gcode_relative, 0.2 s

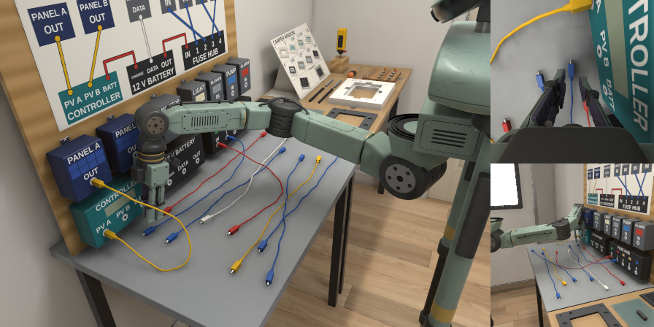R 803 260 59, 7 21 -98, 97 -25 1, 24. Base. Camera 174 795 648, 45 -73 -51, -87 -49 -6

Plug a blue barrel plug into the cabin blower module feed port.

G91 G1 X0.0 Y0.0 Z-6.9 A0.0 B0.0 C0.5 S24.1
